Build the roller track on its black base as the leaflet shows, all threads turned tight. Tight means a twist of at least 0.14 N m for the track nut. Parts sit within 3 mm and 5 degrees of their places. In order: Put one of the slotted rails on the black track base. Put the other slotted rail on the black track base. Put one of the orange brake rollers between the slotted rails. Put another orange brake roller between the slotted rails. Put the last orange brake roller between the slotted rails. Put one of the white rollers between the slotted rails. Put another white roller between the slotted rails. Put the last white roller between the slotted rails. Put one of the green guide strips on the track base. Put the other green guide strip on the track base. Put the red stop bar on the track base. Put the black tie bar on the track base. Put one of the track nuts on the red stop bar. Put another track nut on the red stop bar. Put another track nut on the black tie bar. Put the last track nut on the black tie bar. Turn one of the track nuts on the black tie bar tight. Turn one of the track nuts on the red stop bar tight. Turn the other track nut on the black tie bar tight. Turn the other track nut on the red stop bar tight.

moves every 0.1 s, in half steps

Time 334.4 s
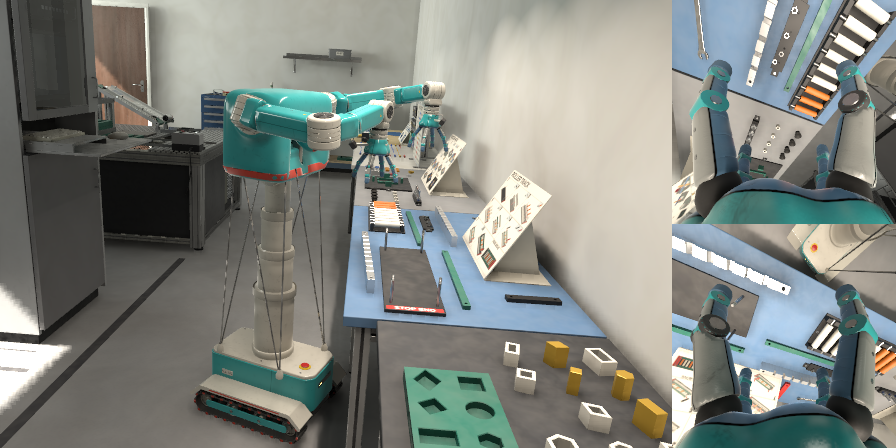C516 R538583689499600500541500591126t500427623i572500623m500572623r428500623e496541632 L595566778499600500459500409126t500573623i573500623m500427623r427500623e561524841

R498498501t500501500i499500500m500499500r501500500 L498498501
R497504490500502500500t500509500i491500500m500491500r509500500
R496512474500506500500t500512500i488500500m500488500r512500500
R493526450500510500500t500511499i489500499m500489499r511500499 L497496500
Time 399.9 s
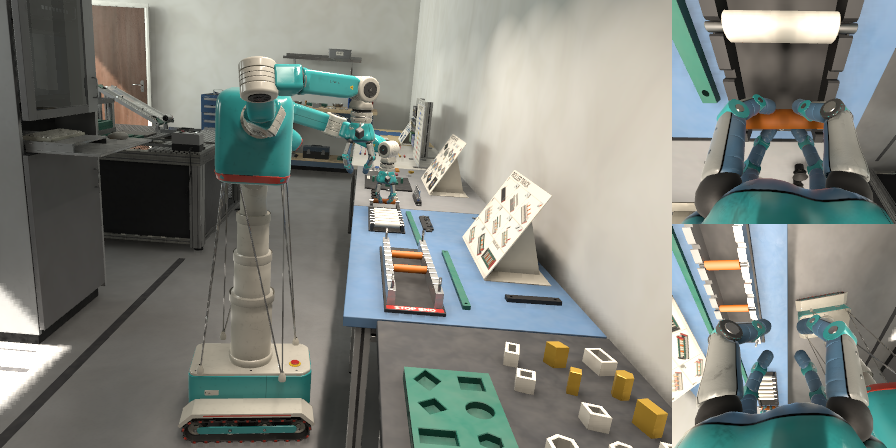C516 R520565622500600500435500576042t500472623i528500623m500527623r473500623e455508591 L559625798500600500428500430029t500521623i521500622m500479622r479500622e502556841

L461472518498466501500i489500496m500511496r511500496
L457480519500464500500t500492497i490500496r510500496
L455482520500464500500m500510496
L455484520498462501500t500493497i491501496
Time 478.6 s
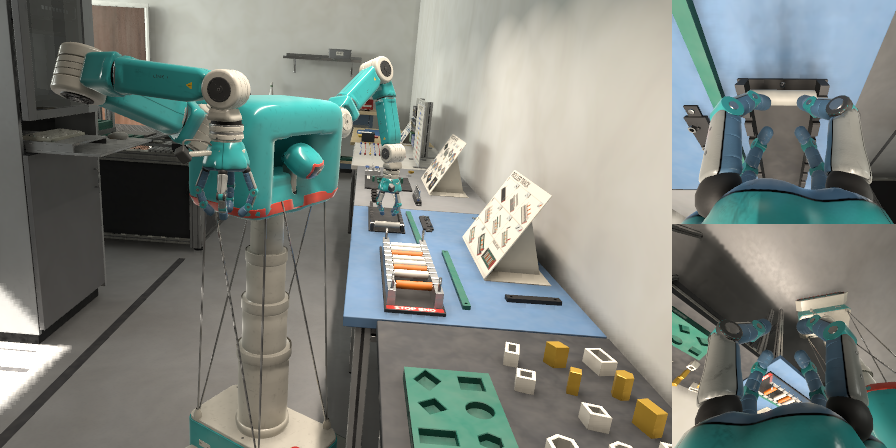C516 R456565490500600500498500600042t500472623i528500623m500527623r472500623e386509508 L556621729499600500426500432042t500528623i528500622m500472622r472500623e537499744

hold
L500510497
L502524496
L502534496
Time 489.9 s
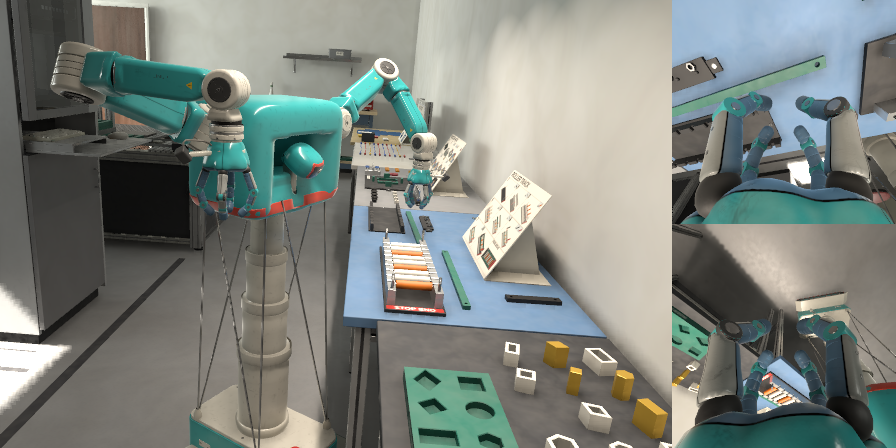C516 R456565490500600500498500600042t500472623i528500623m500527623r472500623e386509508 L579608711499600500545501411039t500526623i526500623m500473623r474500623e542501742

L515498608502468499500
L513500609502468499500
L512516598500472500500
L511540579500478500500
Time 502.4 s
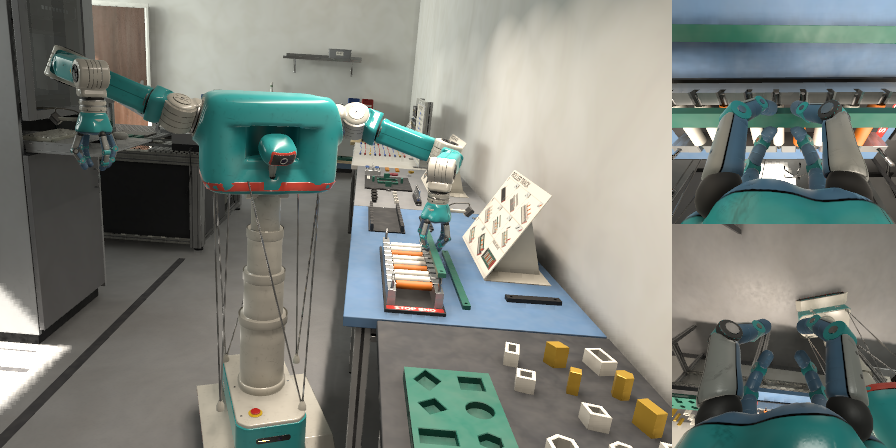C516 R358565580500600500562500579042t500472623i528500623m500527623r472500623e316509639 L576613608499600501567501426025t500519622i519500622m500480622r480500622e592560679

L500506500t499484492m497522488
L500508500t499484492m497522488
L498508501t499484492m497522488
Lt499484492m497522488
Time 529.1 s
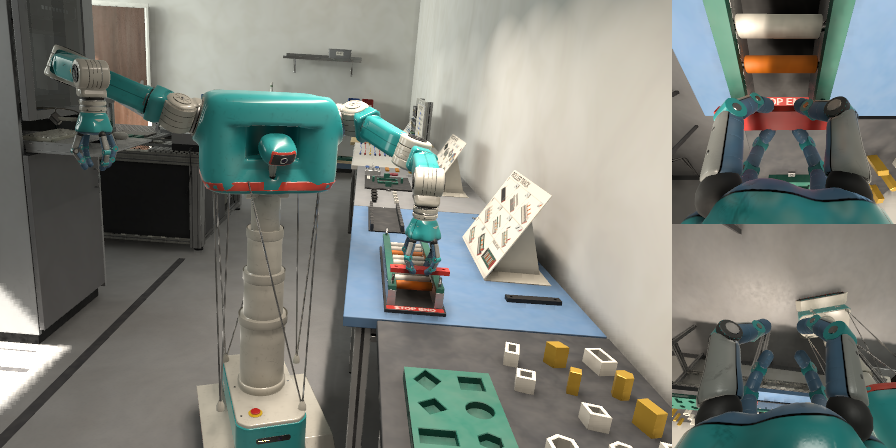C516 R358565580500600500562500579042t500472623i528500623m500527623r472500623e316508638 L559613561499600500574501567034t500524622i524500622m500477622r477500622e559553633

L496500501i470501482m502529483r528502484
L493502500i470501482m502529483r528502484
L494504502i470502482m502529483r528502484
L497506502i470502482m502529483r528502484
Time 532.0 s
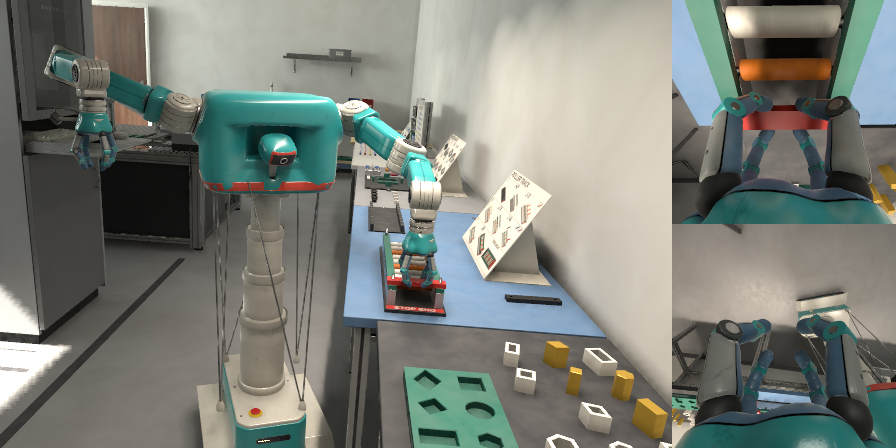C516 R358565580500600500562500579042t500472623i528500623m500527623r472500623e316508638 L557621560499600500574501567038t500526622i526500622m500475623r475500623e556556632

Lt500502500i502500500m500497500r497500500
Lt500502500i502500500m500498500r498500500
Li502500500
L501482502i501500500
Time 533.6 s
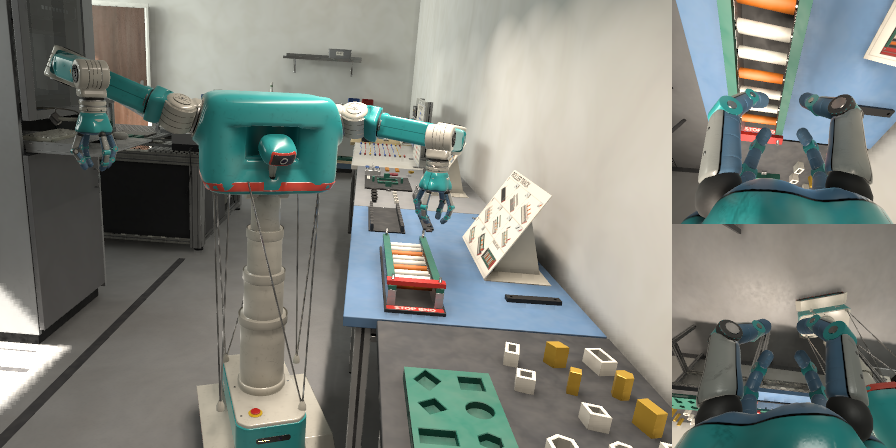C516 R358565580500600500562500579042t500472623i528500623m500527623r472500623e316509638 L573589605501600499561500579048t500531623i531500623m500469623r469500623e594544674

L527448592501490502500
L527448592501490502500
L530448592500488500500
L530448592500488500500
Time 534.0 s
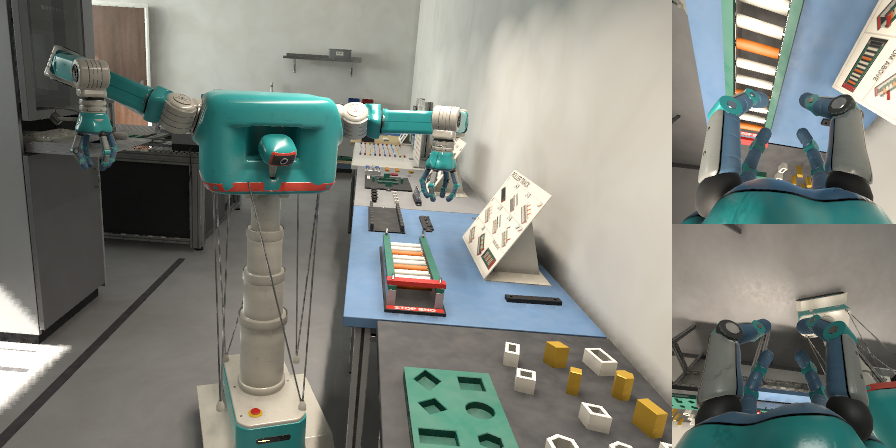C516 R358565580500600500562500579042t500472623i528500623m500527623r472500623e316509638 L579579624501600499554500584048t500531623i531500623m500469623r469500623e598533695

L528448593501490502500
L529448590501490502500
L528450586501490502500
L522458571500492500500
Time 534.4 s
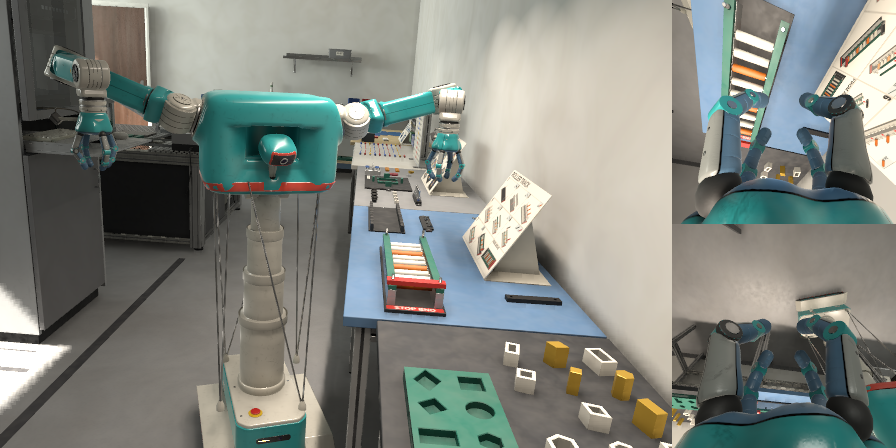C516 R358565580500600500562500579042t500472623i528500623m500527623r472500623e316509638 L585568644500600499548500588048t500531623i531500623m500469623r469500623e592514716

L516470553500496500500
L511484529
L505492511501498502500
hold
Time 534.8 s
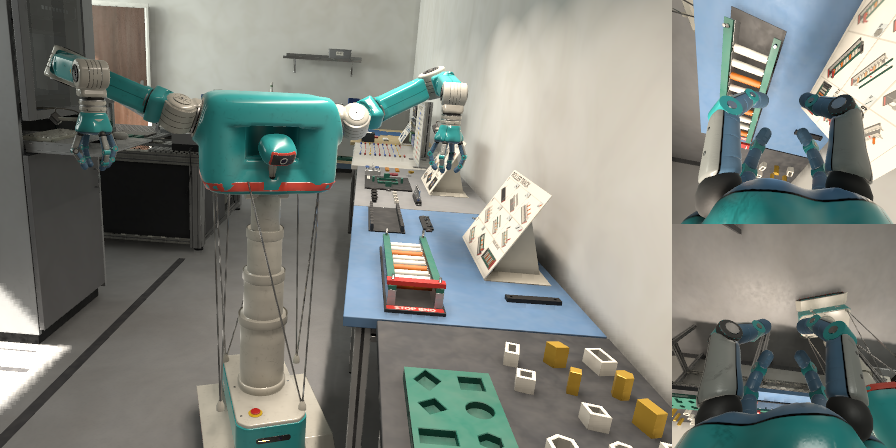C516 R358565580500600500562500579042t500472623i528500623m500527623r472500623e316509638 L588565651500600500546500589048t500531623i531500623m500469623r469500623e586505724

L500498500
hold
B500500505
B500500516
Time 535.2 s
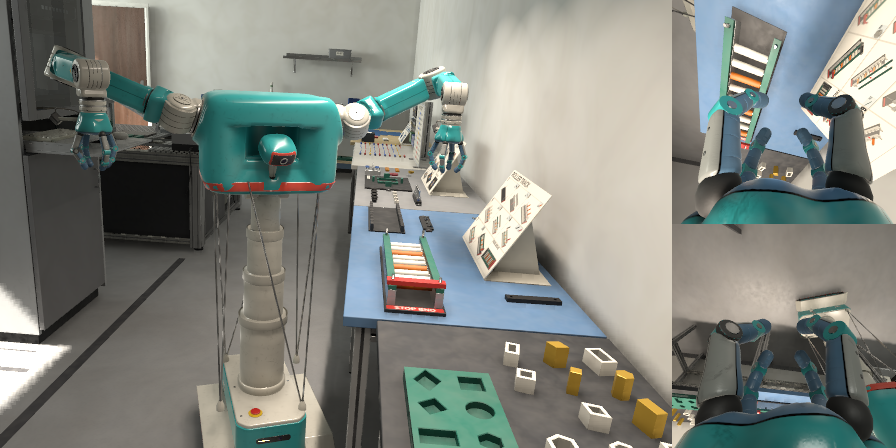C516 R359565580500600500562500579042t500472623i528500623m500527623r472500623e316509638 L588565651500600500545500589048t500531623i531500623m500469623r469500623e586505724

B500500531
R501498502 L501498504 B500501546
B500502557
R503498498 L501498502 B500502567
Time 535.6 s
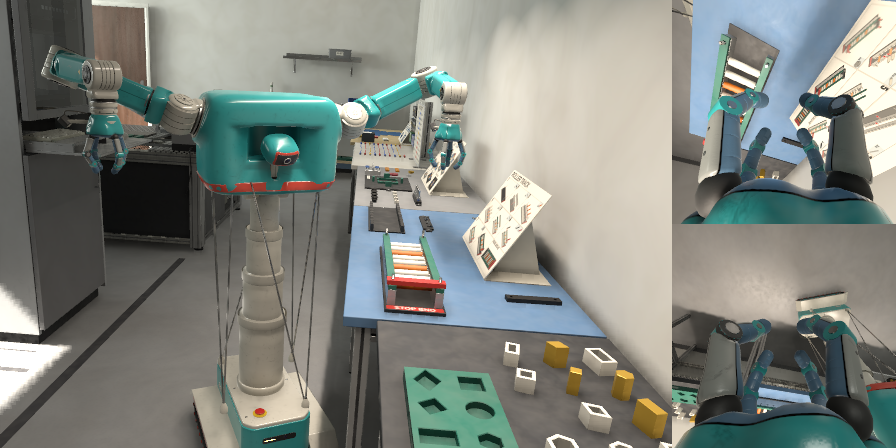C516 R371565570500600500552500585042t500472623i528500623m500527623r472500623e322509623 L590565667500600500535500594048t500531623i531500623m500469623r469500623e580505739

B500503573
R500498500 B500505576
B500507575
B501508572
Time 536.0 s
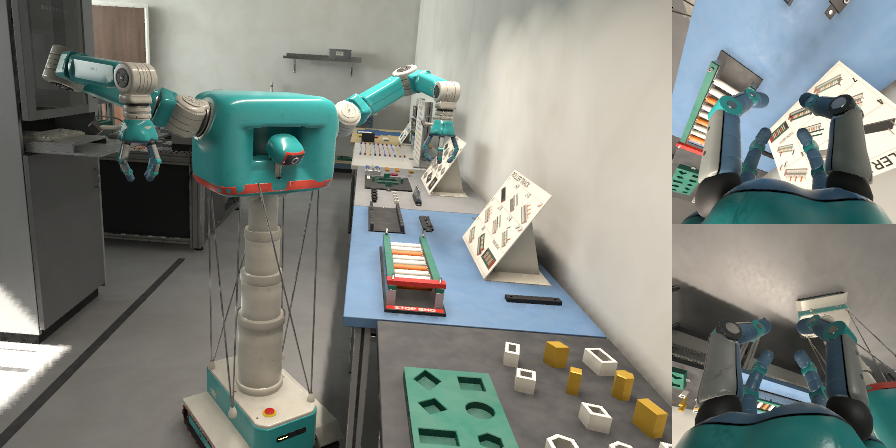C516 R396565555500600500533500594042t500472623i528500623m500527623r472500623e337509596 L590564696500600500514500599048t500531623i531500623m500469623r469500623e565505765

B501510564
B501511553
B500512541
R498498501 B500514528
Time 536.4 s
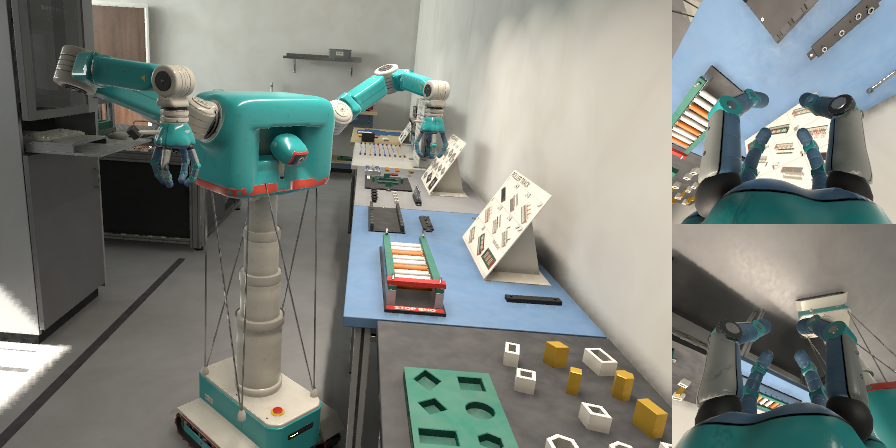C516 R418565547500600500518500598042t500472623i528500623m500527623r472500623e353509578 L586564718500600500498500600048t500531623i531500623m500469623r469500623e551505781

L500498500 B500514515
R497498500 L500498497 B501515507
B501515508
B501516513
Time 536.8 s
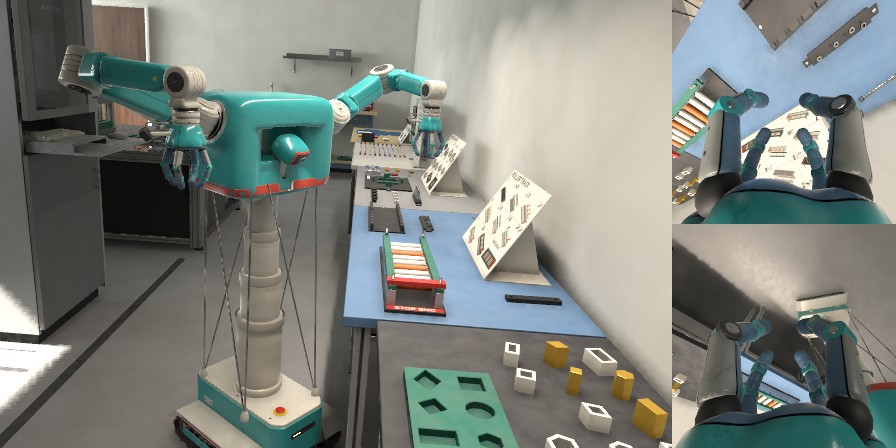C516 R423565545500600500514500599042t500472623i528500623m500527623r472500623e357509574 L585565722500600500494500600048t500531623i531500623m500469623r469500623e547505784

B501516521
R500496503 L498498504 B502517528
R503498500 B502517535
B503518539
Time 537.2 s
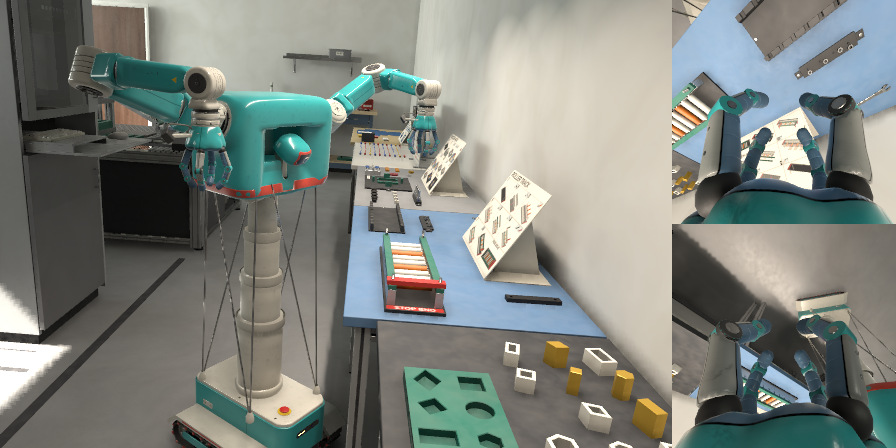C516 R436565543500600500505500600042t500472623i528500623m500527623r472500623e368509565 L582565733500600500485500599048t500531623i531500623m500469623r469500623e539505791

B504519546
R500498500 B504520549
R503498500 L501498502 B504521551
B504522559
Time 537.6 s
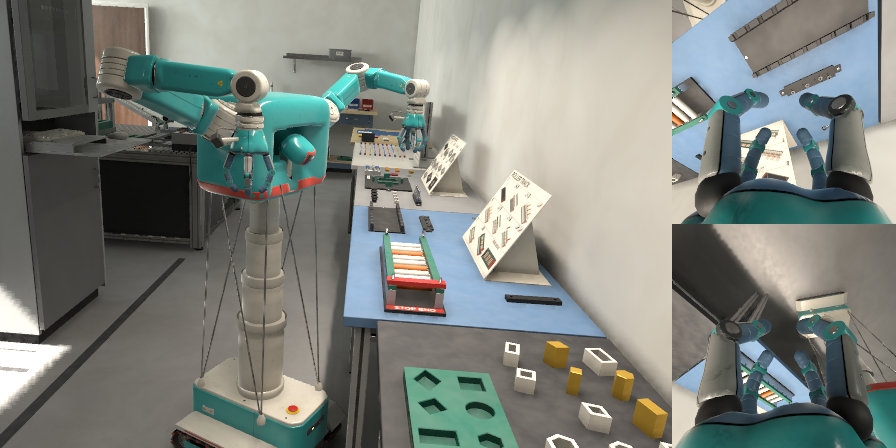C516 R462565540500600500488500599042t500472623i528500623m500527623r472500623e391509551 L573565752500600500469500595048t500531623i531500623m500469623r469500623e521505802

B505524562
B505525561
R503498500 L503500500 B506526563
B506528564
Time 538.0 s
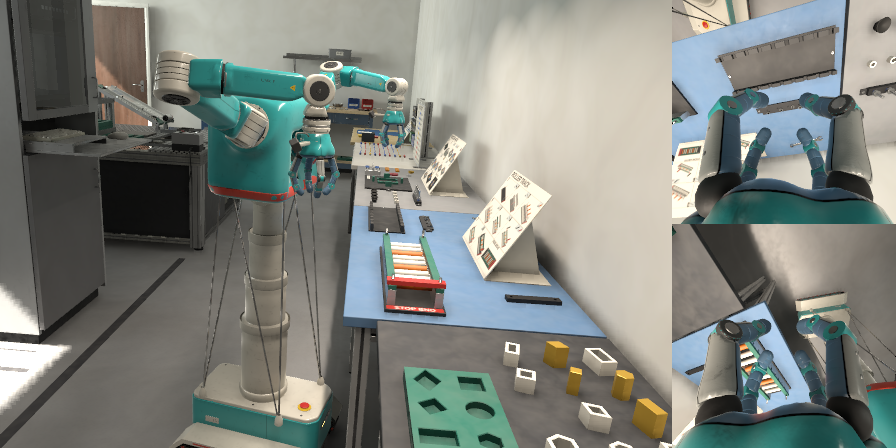C516 R497565544500600500465500594042t500472623i528500623m500527623r472500623e426509538 L557565776500600500448500585048t500531623i531500623m500469623r469500623e494505813

R500498500 L500498500 B505530565
B505531567
B505533566
B504536566
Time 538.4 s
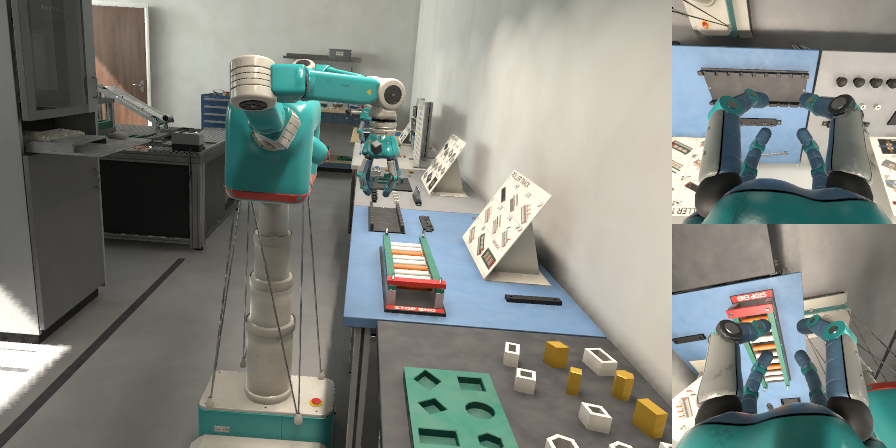C516 R534565556500600500444500583042t500472623i528500623m500527623r472500623e466509533 L535565796500600500429500570048t500531623i531500623m500469623r469500623e465505816

B504538566
L498498501 B505540565
B507542561
B508544559
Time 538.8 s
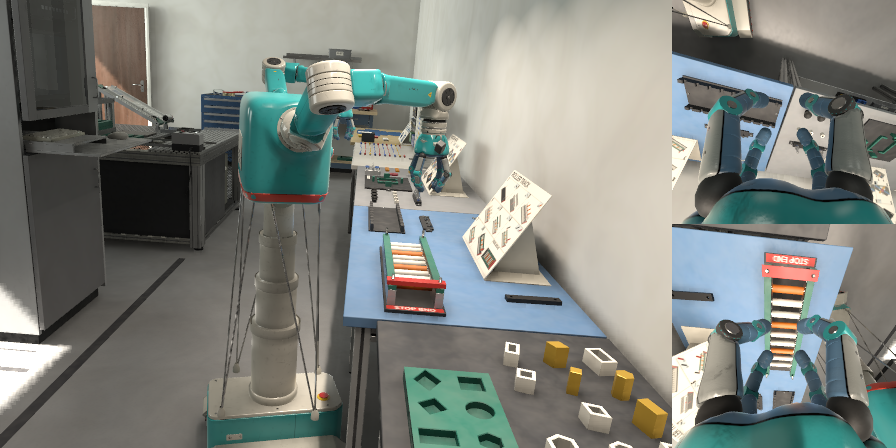C516 R565565576500600500425500567042t500472623i528500623m500527623r472500623e504509537 L508565809500600500414500551048t500531623i531500623m500469623r469500623e435505812

B509545557
B511547552
B512548549
B512549544
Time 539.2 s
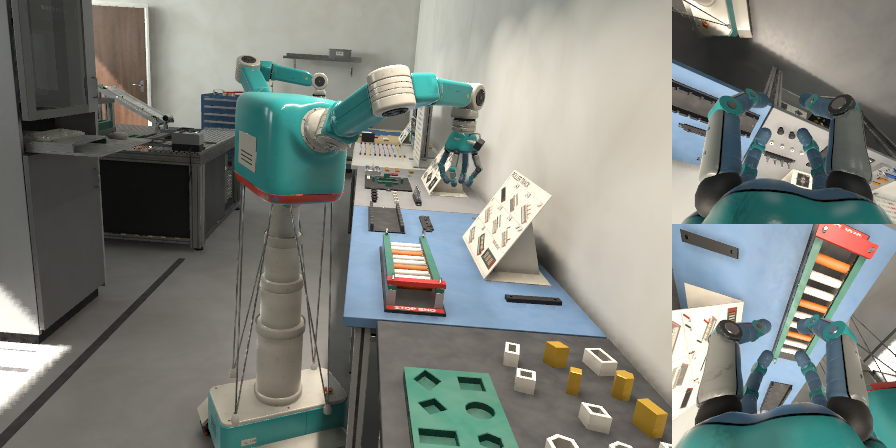C516 R587565600500600500413500550042t500472623i528500623m500527623r472500623e536509549 L483565816500600500405500532048t500531623i531500623m500469623r469500623e412505803

B511549539
B510551531
R497498500 L500498500 B509552525
B507553518
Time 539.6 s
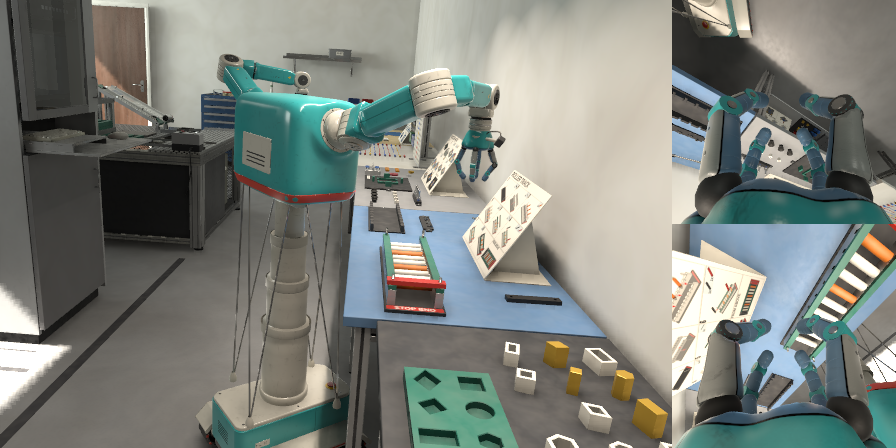C516 R602565620500600500407500536042t500472623i528500623m500527623r472500623e559509562 L466565818500600500401500517048t500531623i531500623m500469623r469500623e397505794

B506554511
R499496496 B505554503
B504555497
L502498499 B503555493
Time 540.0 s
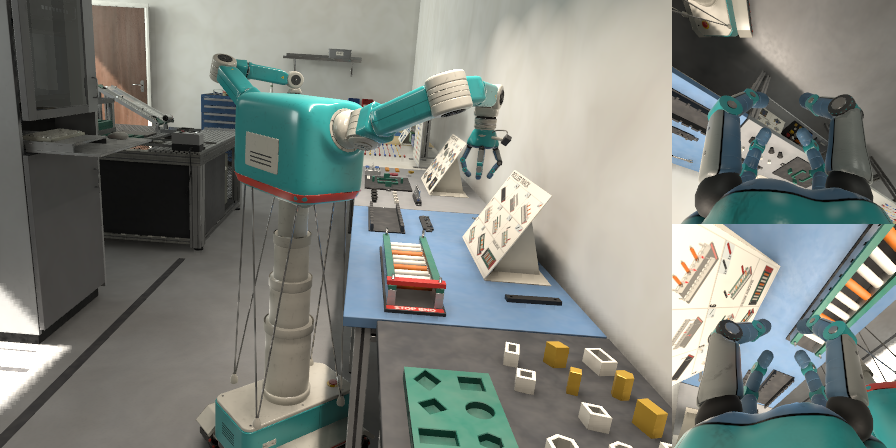C516 R607565628500600500405500530042t500472623i528500623m500527623r472500623e567509568 L460565818500600500401500511048t500531623i531500623m500469623r469500623e393505791

hold
R497498500
hold
hold
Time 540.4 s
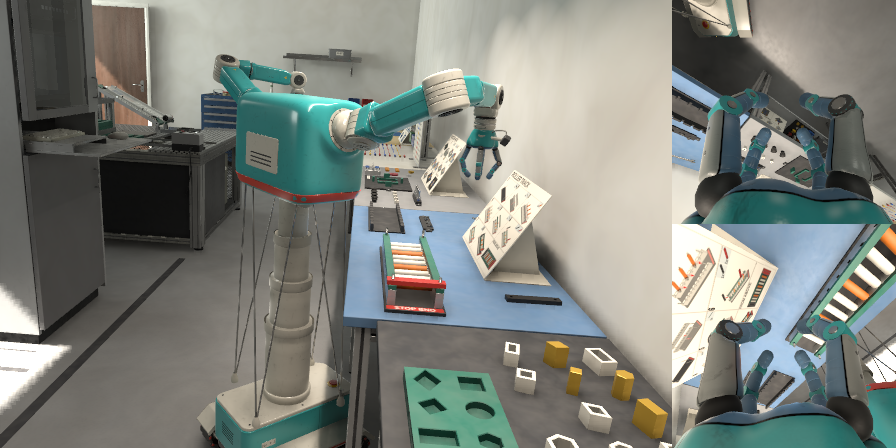C516 R606565626500600500405500532042t500472623i528500623m500527623r472500623e565509566 L463565819500600500401500513048t500531623i531500623m500469623r469500623e395505793

hold
hold
hold
R507512490500504500500t500493500i508500500m500508500r492500500 B500500500
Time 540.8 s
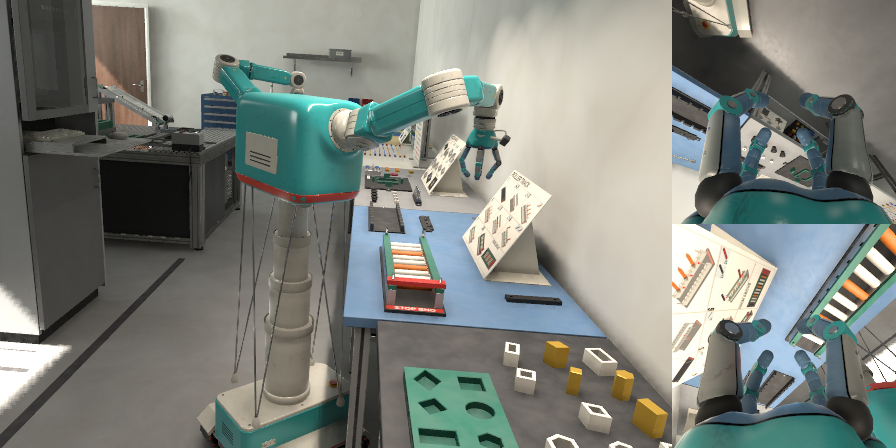C516 R605565626500600500405500532042t500472623i528500623m500527623r472500623e565509566 L463565818500600500401500513048t500531623i531500623m500469623r469500623e395505793

R515528477500506500500
R526548464500510500500i506500500r494500500
R535562450500516500500 L500496497
R540570446498516501500t500499500m500501500 L503498500
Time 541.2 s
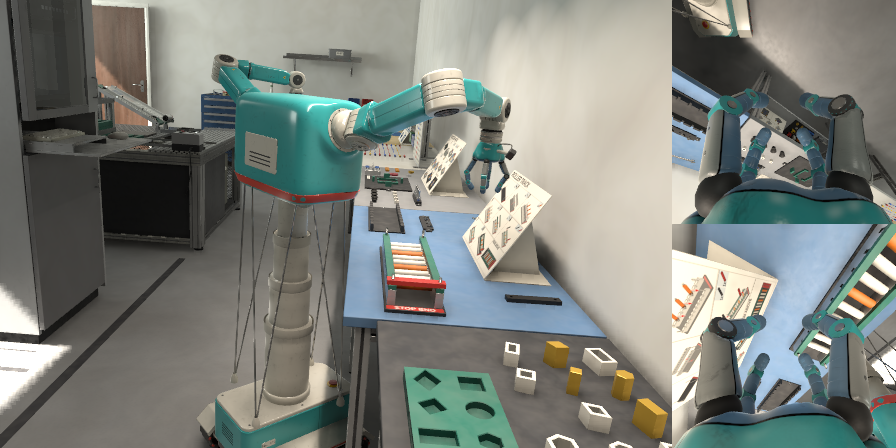C516 R611574619500600500408500539056t500465623i535500623m500535623r465500623e564509566 L462565818500600500401500513048t500531623i531500623m500469623r469500623e394505793

R542572445498516501500
R540572446500518500500 L500498500
R540574446499518498500
R542574445499516498500
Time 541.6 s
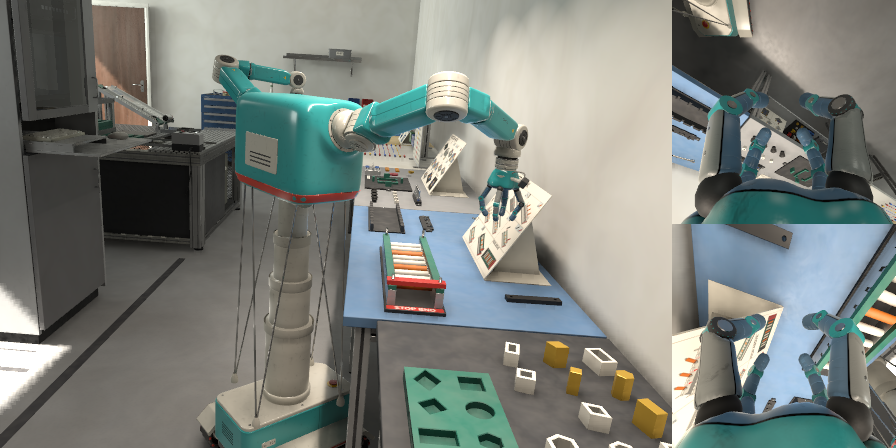C516 R620591608499600500414499551057t500465623i535500623m500535623r465500623e567511567 L463565818500600500401500513048t500531623i531500623m500469623r469500623e395506793

R542574445500516500500
R540572446500516500500
R540572446502518499500
R541572448500518497500
